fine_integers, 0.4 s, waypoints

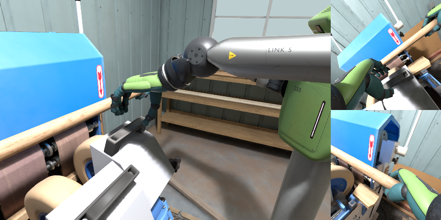R 686 -172 1180, 36 34 -87, 92 -30 27, 0, tips 19 52 119, 23 61 123, 6 34 98, -10 27 83, -21 38 101. L 704 119 1231, 26 -16 -95, -81 50 -31, 50, tips 15 -14 124, 21 -80 126, 4 -80 125, -12 -80 122, -27 -82 109. Camera 693 572 1422, -13 -92 -37, -99 13 4
68629,-17162,117956,-23640,-18313,-7960,0,1854,5205,11859,2256,6145,12321,563,3439,9788,-1015,2672,8294,-2121,3812,10148,70376,11948,123109,-14449,25845,-4035,5044,1504,-1424,12449,2096,-7957,12562,413,-7979,12542,-1245,-8008,12161,-2721,-8185,10939

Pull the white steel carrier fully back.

68491,-17338,118447,-23360,-18051,-8728,0,1956,7529,10408,2222,5081,12025,596,2982,9096,-1035,2293,7577,-1937,3755,10095,71329,11061,119150,-14444,25839,-4079,5068,1516,-1401,12450,2093,-7976,12564,412,-7966,12541,-1248,-7993,12159,-2753,-8190,10900
